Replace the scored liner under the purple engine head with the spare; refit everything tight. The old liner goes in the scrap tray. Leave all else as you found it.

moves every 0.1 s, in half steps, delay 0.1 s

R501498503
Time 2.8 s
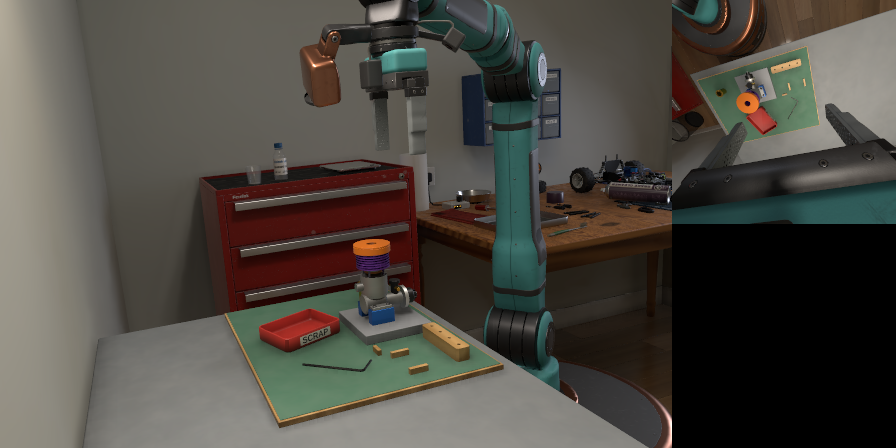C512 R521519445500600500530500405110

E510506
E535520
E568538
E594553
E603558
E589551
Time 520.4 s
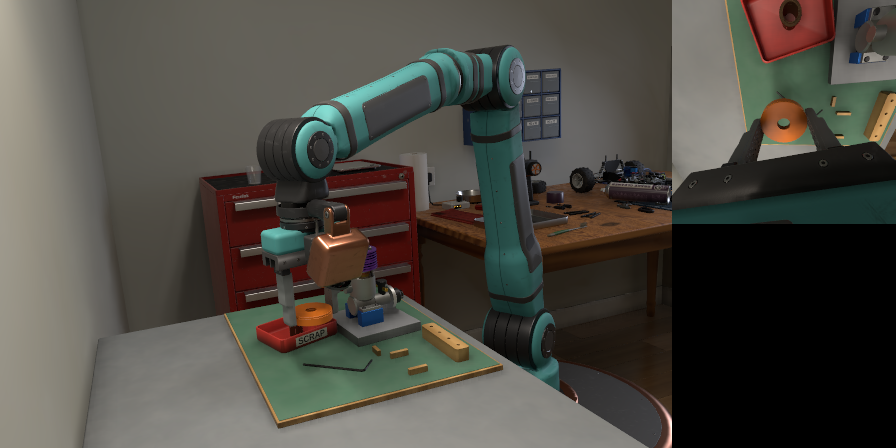C512 R489570438500600499575501566058

R562398610500392500500
R566426618503384500500
R569458624503380501500
R563488611503390501500
R551506592502412500500
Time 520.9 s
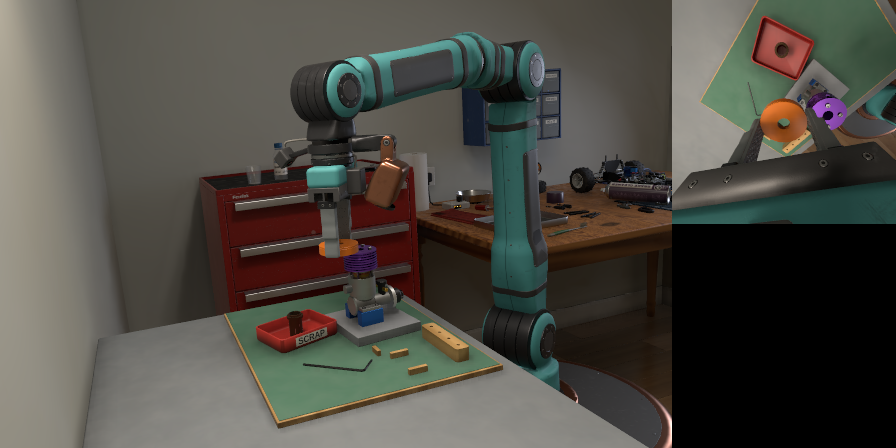C512 R500555459500600499512501599058

R533510558502442500500
hold
hold
hold
hold
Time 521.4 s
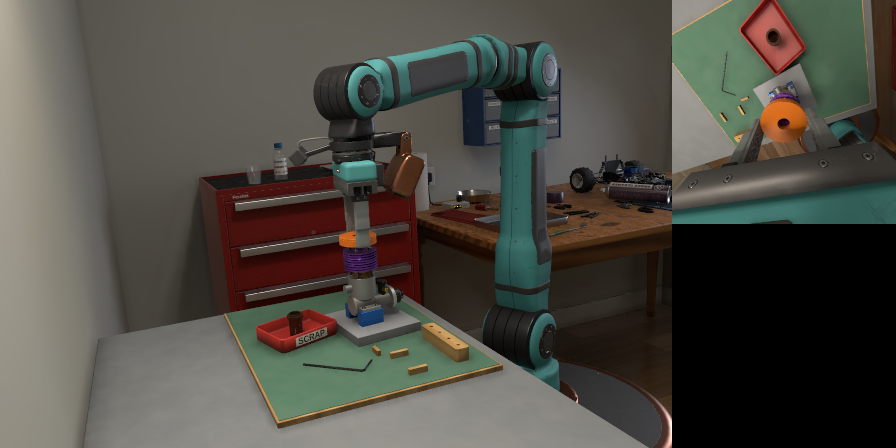C512 R505556468500600500480500598058

hold
R504506503
R504512503
R504518503
R502516500
R500512500
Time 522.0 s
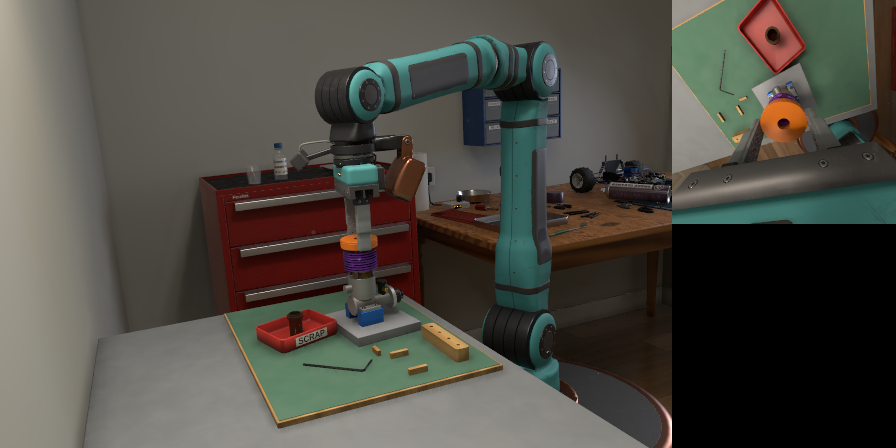C512 R506558468500600500480500598058

hold
hold
R502500500498500500500
R504500501
hold
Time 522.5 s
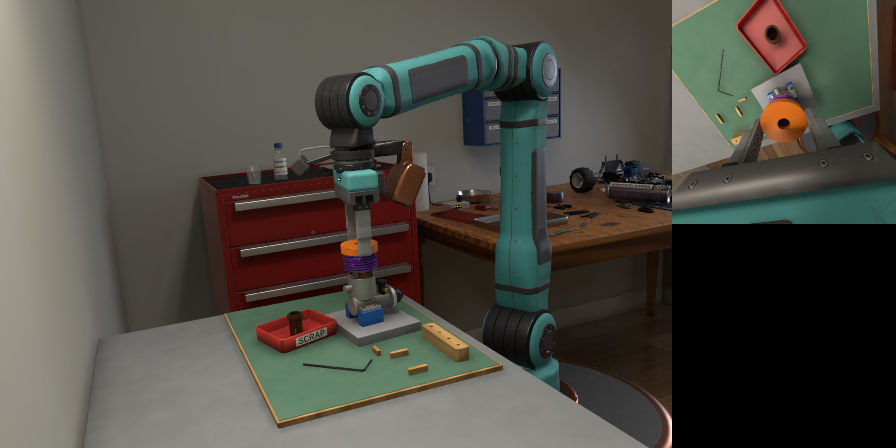C512 R506560468500600500480500598058

R504500503
hold
R501500504
R499500504
R500502502
R500504500
R502506500
R502508500
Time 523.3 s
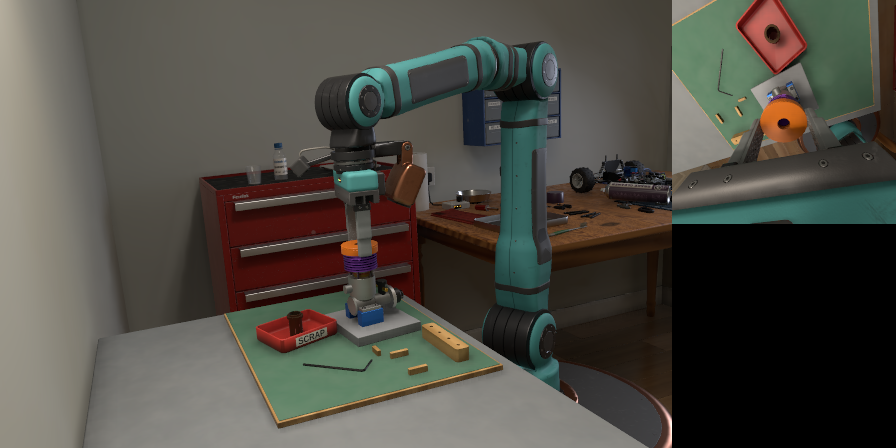C512 R506560468500600500480500598058

R502512500
R502514500
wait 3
R502510500
R502506500
R502502500
R502500500500500500510
R502498500
hold
hold
R502494502
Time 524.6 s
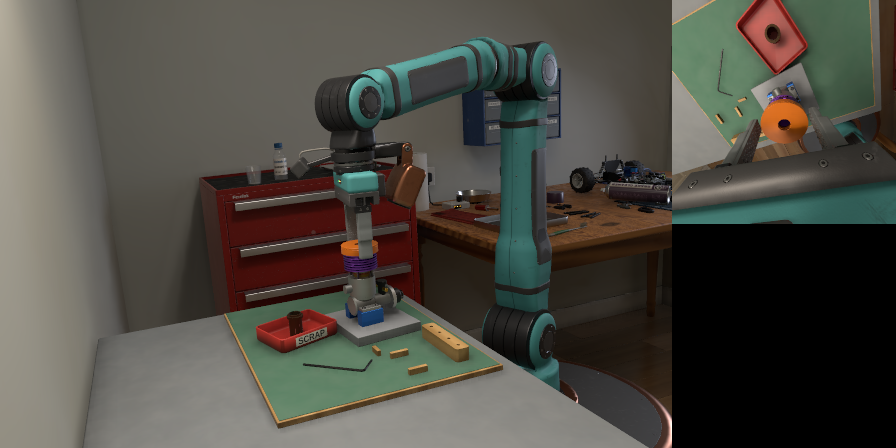C512 R506560468500600500480500598068

R500480502
R500468502
R500468502
hold
R502488502
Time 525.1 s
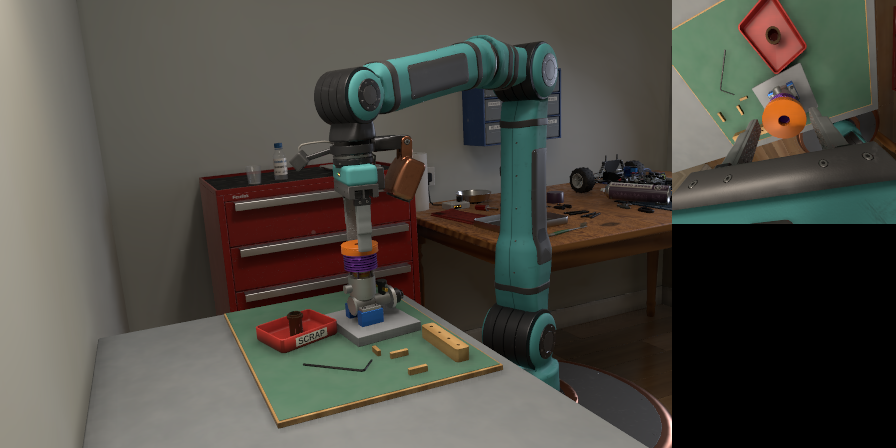C512 R506557468500600500480500598068

hold
hold
R502496502500500500460
R502498502500500500460
R502498502500500500460
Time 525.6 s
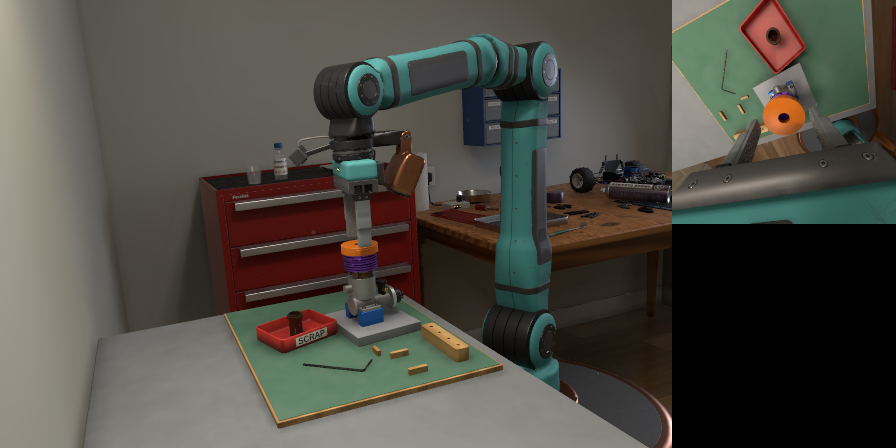C512 R506556468500600500480500598053

hold
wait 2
R502500500
R502506500
R502512500
R502518502
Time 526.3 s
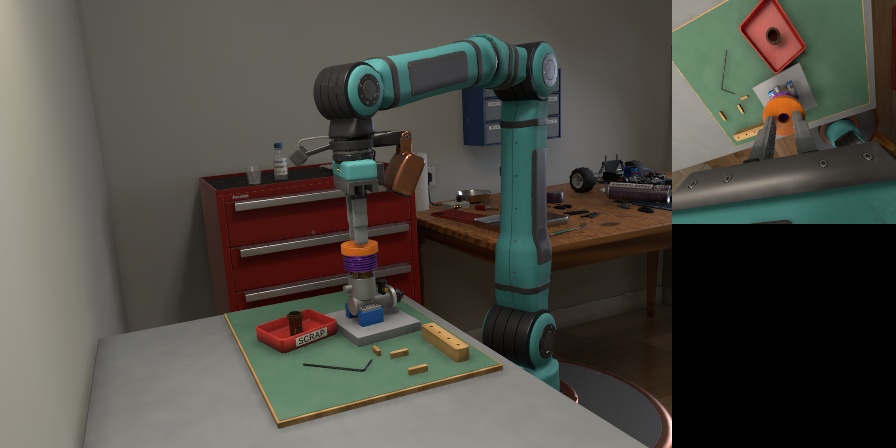C512 R506557468500600500480500598024

R502520502
R500526502
R500528502
hold
hold
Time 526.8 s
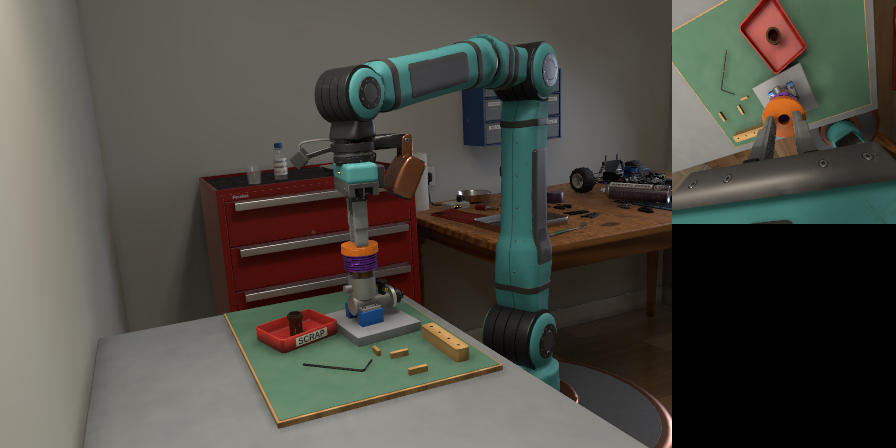C512 R506557468500600499480501598024

hold
R502504502500500500540
R502480502500500500540
R501446504502500500540
R500412508500500500526
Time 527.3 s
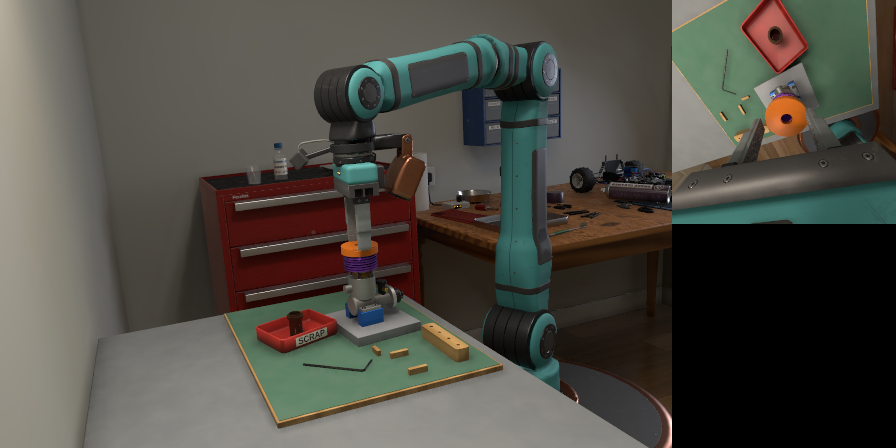C512 R505556468500600500480500598075

R503398505
R504410503
R502440502
hold
hold
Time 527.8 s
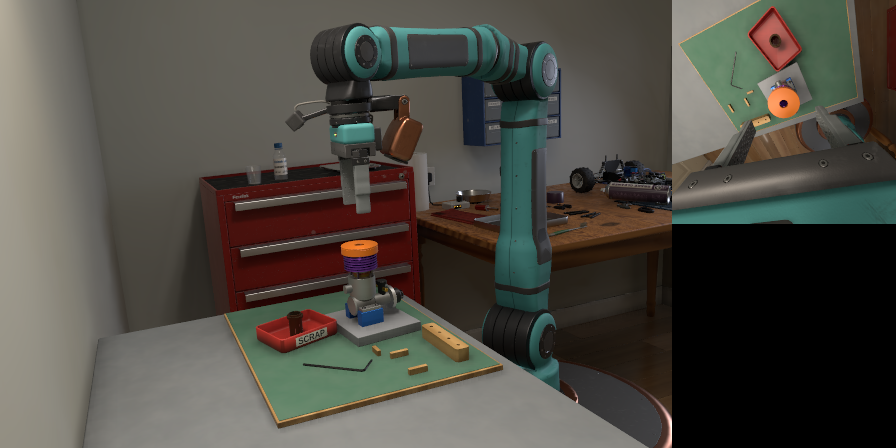C512 R506541469500600500480500598085

R502494500
hold
hold
hold
hold
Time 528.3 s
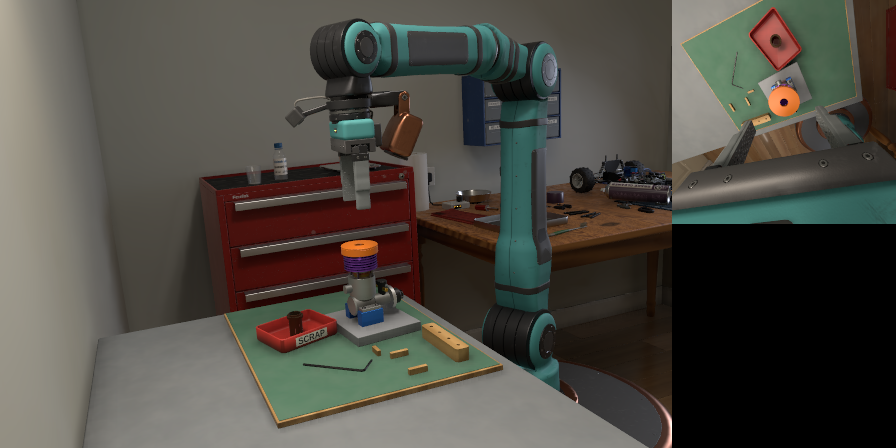C512 R506541468500600500480500598085

hold
hold
hold
hold
hold
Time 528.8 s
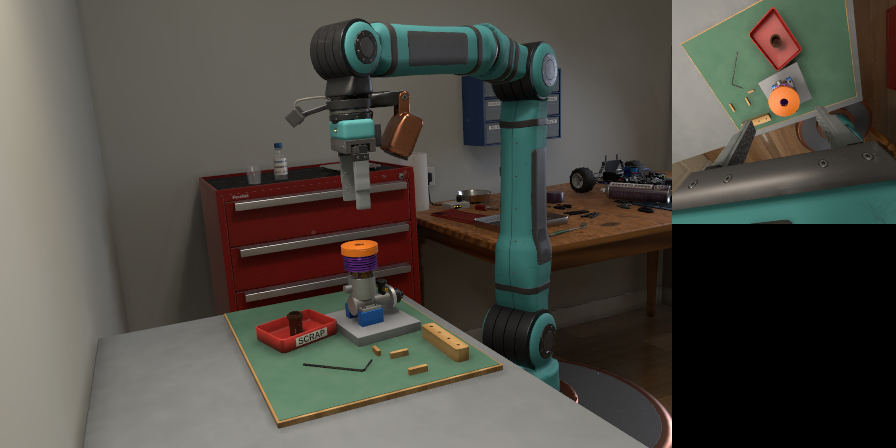C512 R506541468500600500480500598085

done
